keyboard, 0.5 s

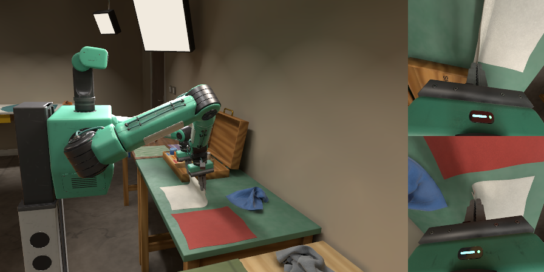R 13 563 1309, 13 99 5, -94 14 -32, 3. L -60 564 1520, 13 99 5, -94 14 -33, 2. Base. Camera 648, 1 24 97, 100 -3 0

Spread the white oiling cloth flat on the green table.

R> a45 f5 s15 i2 l6 z2 L> a45 f4 s16 i2 l7 x2
